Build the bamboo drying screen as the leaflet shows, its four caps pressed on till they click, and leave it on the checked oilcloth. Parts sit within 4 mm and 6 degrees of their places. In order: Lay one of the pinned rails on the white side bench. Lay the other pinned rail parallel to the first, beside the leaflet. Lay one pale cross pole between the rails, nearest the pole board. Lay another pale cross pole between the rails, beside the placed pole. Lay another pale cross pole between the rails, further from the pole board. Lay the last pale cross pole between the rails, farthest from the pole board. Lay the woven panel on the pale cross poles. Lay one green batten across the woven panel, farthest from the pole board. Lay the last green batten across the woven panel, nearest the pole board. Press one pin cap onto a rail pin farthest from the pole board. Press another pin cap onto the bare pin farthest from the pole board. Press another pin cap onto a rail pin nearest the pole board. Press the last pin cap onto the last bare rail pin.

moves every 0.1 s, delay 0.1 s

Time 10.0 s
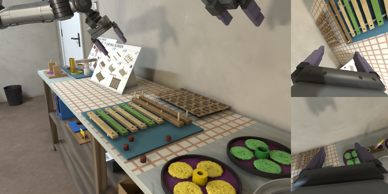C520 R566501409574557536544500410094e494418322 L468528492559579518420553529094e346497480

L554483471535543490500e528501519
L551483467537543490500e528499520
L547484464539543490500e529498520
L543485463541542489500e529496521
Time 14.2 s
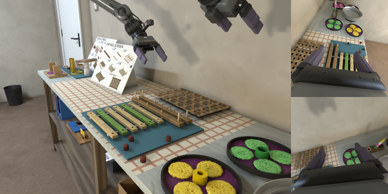C520 R566507409574557536544500410094e494423322 L508542480545559433417500444094e412458532

R500525500e501522502 L500525500e501523497
R500522500e501521501 L500522499e500521499
R500520500e500521500 L500521500e500520500
R500519500e500520499 L500519500e500519501
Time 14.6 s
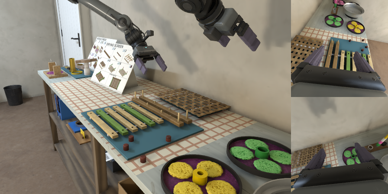C520 R566518409574557536544500410094e494433323 L508553480545558433417500444094e412469531

R500520500e500520500 L500519500e500520501
R500521500e500521500 L500520500e500521500
R500519500e500520500 L500520500e500520500
R500519500e500520500 L500520500e500520500
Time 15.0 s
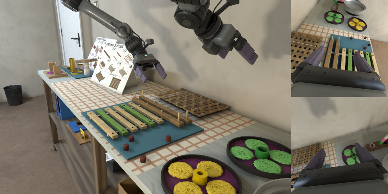C520 R566527409574557536544500410094e494442323 L508562480545559433417500444094e412477531

R500519500e500520500 L500519500e500520501
R500520500e500521500 L500520500e500520501
R500522500e500522500 L500521500e500521500
R500521500e500521500 L500521500e500521500
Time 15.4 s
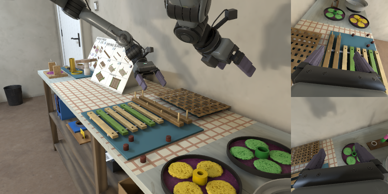C520 R566536409574557536544500410094e494451322 L508571480545559433417500444094e412486531

R500520500e500520500 L500521500e500521500
R500521500e500521500 L500521500e500522500
R500521500e500521500 L500520500e500521500
R500520500e500521500 L500520500e500520500
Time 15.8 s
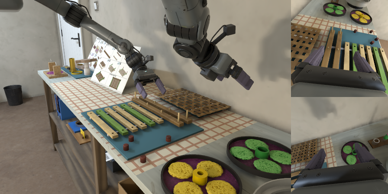C520 R566545409574557536544500410094e494461322 L508580480545559433417500444094e412496531

R500518500e500520499 L500518500e500519501
R500514500e499518498 L500514500e499517503
R500508500e499512498 L500508500e499511503
hold
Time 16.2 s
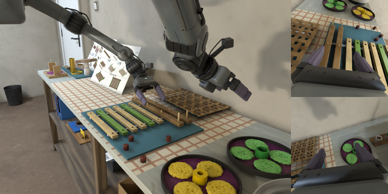C520 R566553409574557536544500410094e494469322 L508588480545559433417500444094e412504532

hold
L500501500
hold
hold
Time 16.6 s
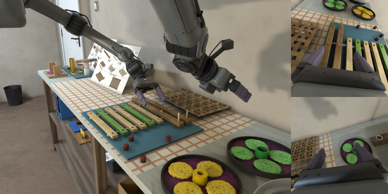C520 R566553409574557536544500410094e494470322 L508588480545559433417500444094e412505532

R500501500 L500501500500500500460
L500500500500500500460
L500500500500500500460
hold
L500500500500500500460
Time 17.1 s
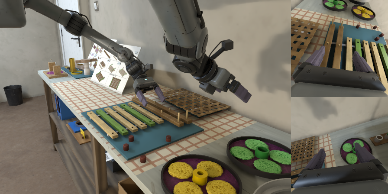C520 R566554409574557536544500410094e494470322 L508588480545559433417500444082e412505532

L500500500500500500461
hold
hold
hold
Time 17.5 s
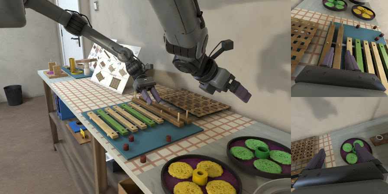C520 R566554409574557536544500410094e494470322 L508588480545559433417500444035e412505532

hold
L500502500
L500507501
L500513501
L500515500
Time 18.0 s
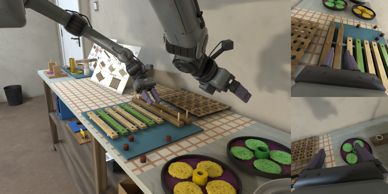C520 R566554409574557536544500410094e494470322 L508590481545559433417500444035e412506531

L500514500500499499500
L500513500
L500511500500500500500
L500506500
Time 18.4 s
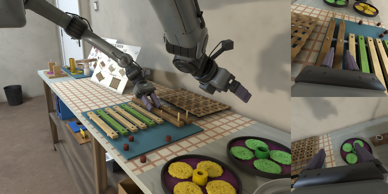C520 R566554409574557536544500410094e494470322 L508596481546558433417500444035e413509528

hold
L500501501500500500465
L500500500
hold
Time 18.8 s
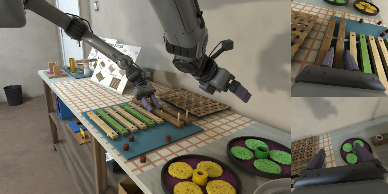C520 R566554409574557536544500410094e494470322 L508597481546558433417500444035e414510527

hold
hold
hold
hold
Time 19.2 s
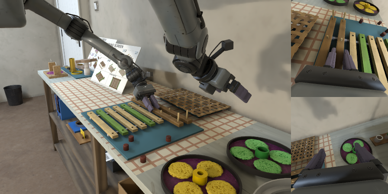C520 R566554409574557536544500410094e494470322 L508597481546558433417500444026e413510527

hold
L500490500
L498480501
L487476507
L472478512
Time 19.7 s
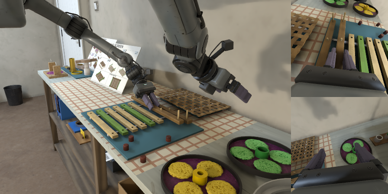C520 R566554409574557536544500410094e494470322 L508593481546558433417500444025e412507530

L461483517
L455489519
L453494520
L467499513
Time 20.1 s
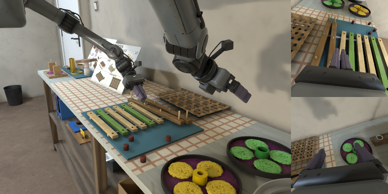C520 R566554409574557536544501410094e494470322 L493585488546558433417501444001e397502544

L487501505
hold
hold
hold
